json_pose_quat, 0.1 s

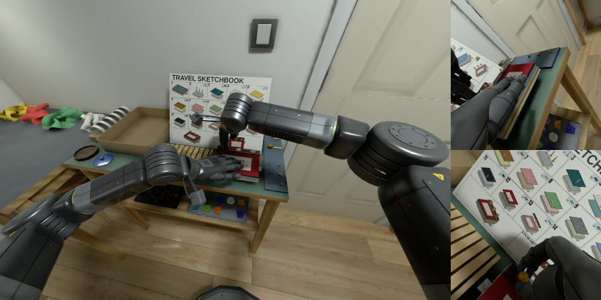R 602 43 880, -1 5 -100, 99 15 0, 11, tips 14 33 124, 24 60 125, 6 59 125, -10 40 60, -21 40 54. L 454 55 832, 9 -8 -99, -67 73 -12, 30, tips 56 -104 75, 27 -143 97, 4 -153 102, -18 -145 98, -40 -123 85. Base. Head 4 33. Camera 172 7 1257, 73 6 -68, 7 -100 -1
{"right": {"position": [0.602, 0.043, 0.880], "rotation": [0.020, -0.650, -0.759, -0.014], "gripper": 0.011, "thumb": [0.014, 0.033, 0.124], "index": [0.024, 0.060, 0.125], "middle": [0.006, 0.059, 0.125], "ring": [-0.010, 0.040, 0.060], "little": [-0.021, 0.040, 0.054]}, "left": {"position": [0.454, 0.055, 0.832], "rotation": [0.027, -0.362, 0.930, -0.055], "gripper": 0.030, "thumb": [0.056, -0.104, 0.075], "index": [0.027, -0.143, 0.097], "middle": [0.004, -0.153, 0.102], "ring": [-0.018, -0.145, 0.098], "little": [-0.040, -0.123, 0.085]}, "base": [0.000, 0.000, 0.000], "head": [0.068, 0.571]}

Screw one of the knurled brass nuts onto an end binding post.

{"right": {"position": [0.603, 0.043, 0.879], "rotation": [0.024, -0.832, -0.554, -0.009], "gripper": 0.000, "thumb": [0.016, 0.042, 0.121], "index": [0.023, 0.055, 0.123], "middle": [0.006, 0.055, 0.123], "ring": [-0.010, 0.040, 0.058], "little": [-0.021, 0.040, 0.052]}, "left": {"position": [0.451, 0.058, 0.822], "rotation": [0.010, -0.364, 0.931, -0.024], "gripper": 0.015, "middle": [0.004, -0.131, 0.121], "ring": [-0.018, -0.144, 0.098], "little": [-0.040, -0.122, 0.086]}}
